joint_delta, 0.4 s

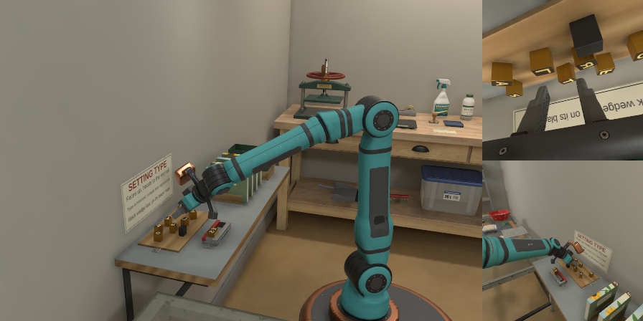R joints -31 -1 116 -48 37 71, 695 258 67, 70 -11 -70, 15 99 0, 37. Base. Camera 7 1465 738, 34 -88 -33, -93 -36 1

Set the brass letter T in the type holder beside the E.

R570502502712339133500 B500500500
